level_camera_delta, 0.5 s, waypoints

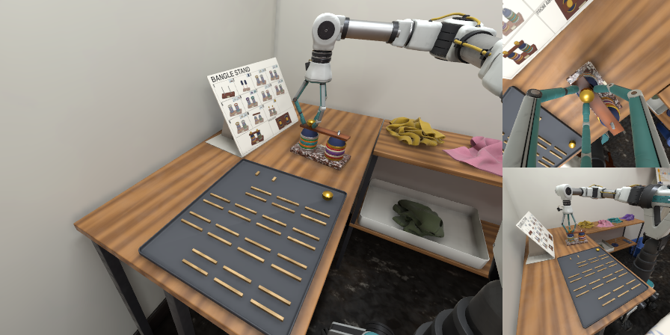R 216 365 823, 0 100 0, 96 0 -28, 35, tips 0 -24 199, 21 12 199, -21 12 199. Camera 485, 1 56 83, 100 -1 0

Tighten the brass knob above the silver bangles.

R501500499500343500501t500500500i499500500m500500500
